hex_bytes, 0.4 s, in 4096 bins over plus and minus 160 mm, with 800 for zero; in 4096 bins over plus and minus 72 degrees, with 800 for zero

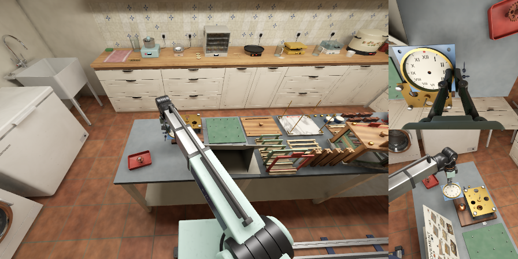R -173 719 650, 0 100 0, -100 0 -4, 5. Base. Head -2 48. Camera 900, 0 74 67, 100 0 0

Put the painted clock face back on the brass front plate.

36B636809800800800FFF800800800800800
